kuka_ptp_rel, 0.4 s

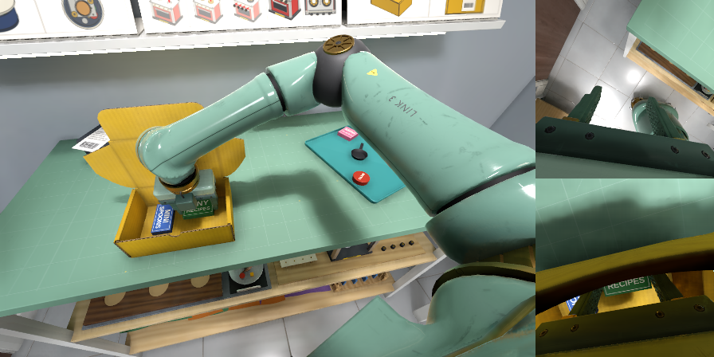R joints 111 16 -112 97 110 -86 128, 524 -61 20, 19 -8 -98, -37 -93 0, 71. L joints 130 92 -107 124 125 -110 68, 408 425 131, 21 0 -98, 0 -100 -1, 70. Torso joints 252. Base. Head -32 46. Camera 172 -42 437, 59 -36 -72, -52 -85 0

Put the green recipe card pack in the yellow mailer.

R: PTP_REL {A1 -0.08, A2 0.01, A3 -0.01, A4 -0.09, A5 -0.05, A6 0.05, A7 -0.09}
R: GRIP(82.8)
